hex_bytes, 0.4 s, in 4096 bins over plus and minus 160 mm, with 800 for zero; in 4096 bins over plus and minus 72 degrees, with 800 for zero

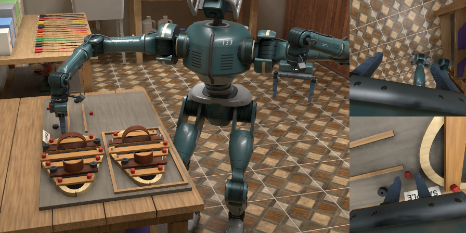R -455 803 1684, 0 100 0, 23 0 -97, 32. L 415 581 1483, 0 100 0, -96 0 28, 110. Base. Camera 855, 0 41 91, 100 0 0

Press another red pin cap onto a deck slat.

7FB8028EF800800800B58800800800800800800000800800800
